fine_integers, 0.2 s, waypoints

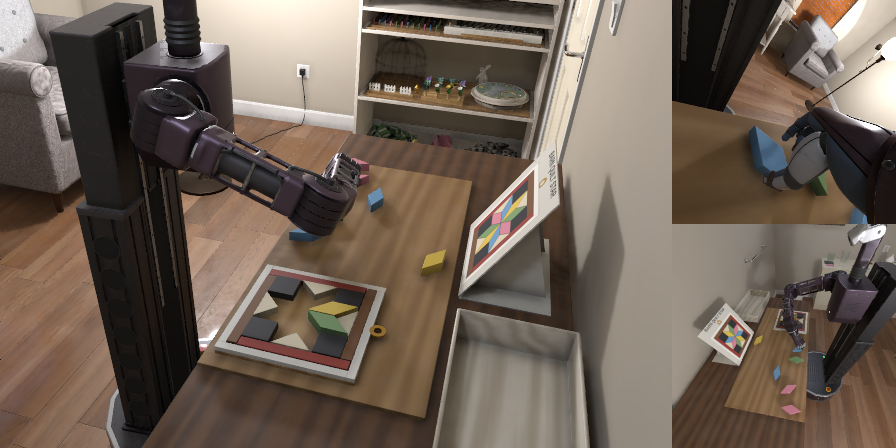R 272 113 49, 0 0 -100, -79 61 0, 31, tips 12 9 104, 12 69 106, 5 36 62, -9 34 56, -18 33 50. Base. Camera 554 -1068 824, -15 83 -54, 98 20 3
27190,11290,4921,-13865,28187,-60,3128,1225,893,10426,1248,6940,10578,522,3622,6186,-861,3357,5579,-1788,3292,4996,0,0,0

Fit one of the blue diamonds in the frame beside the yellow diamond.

27118,11251,4008,-13863,28182,-73,2710,1224,1393,10426,1248,6540,10478,523,3623,6196,-864,3361,5574,-1772,3341,4933,-4,-16,0
